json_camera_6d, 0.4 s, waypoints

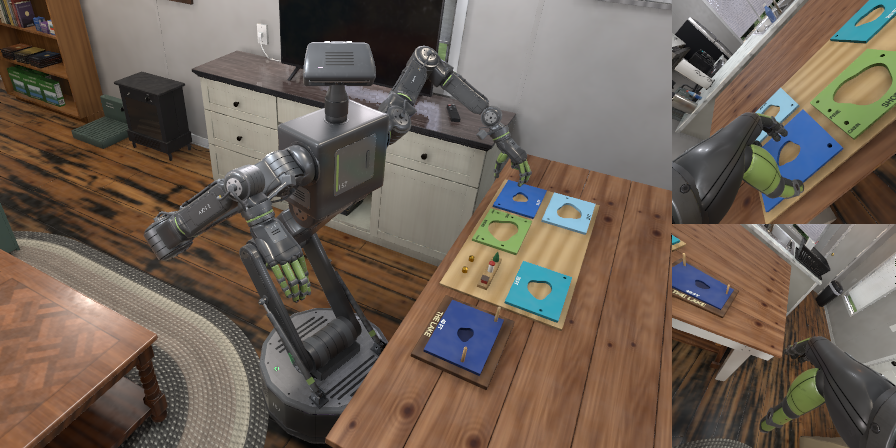R -105 115 1103, -2 81 58, 70 43 -57, 96, tips 15 -12 123, 21 106 124, 4 106 125, -13 107 122, -28 104 102. L 597 -157 1783, 1 83 56, -77 -35 54, 71, tips 15 -4 124, 24 -90 125, 6 -90 125, -10 -40 66, -22 -39 59. Base. Camera 1829, 2 -81 -58
{"right": {"position": [-0.105, 0.115, 1.103], "rotation": [0.711, -0.396, 0.581, 0.702, 0.428, -0.569], "gripper": 0.096, "thumb": [0.015, -0.012, 0.123], "index": [0.021, 0.106, 0.124], "middle": [0.004, 0.106, 0.125], "ring": [-0.013, 0.107, 0.122], "little": [-0.028, 0.104, 0.102]}, "left": {"position": [0.597, -0.157, 1.783], "rotation": [-0.642, 0.433, -0.632, -0.766, -0.348, 0.540], "gripper": 0.071, "thumb": [0.015, -0.004, 0.124], "index": [0.024, -0.090, 0.125], "middle": [0.006, -0.090, 0.125], "ring": [-0.010, -0.040, 0.066], "little": [-0.022, -0.039, 0.059]}, "base": [0.000, 0.000, 0.000]}

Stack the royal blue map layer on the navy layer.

{"right": {"position": [-0.104, 0.115, 1.103], "rotation": [0.711, -0.396, 0.580, 0.702, 0.428, -0.569], "gripper": 0.096, "thumb": [0.015, -0.012, 0.123], "index": [0.021, 0.106, 0.124], "middle": [0.004, 0.106, 0.125], "ring": [-0.013, 0.107, 0.122], "little": [-0.028, 0.104, 0.102]}, "left": {"position": [0.597, -0.132, 1.824], "rotation": [-0.502, 0.494, -0.710, -0.864, -0.267, 0.426], "gripper": 0.071, "thumb": [0.015, -0.004, 0.124], "index": [0.024, -0.091, 0.125], "middle": [0.006, -0.091, 0.125], "ring": [-0.010, -0.041, 0.066], "little": [-0.022, -0.039, 0.059]}, "base": [0.000, 0.000, 0.000]}
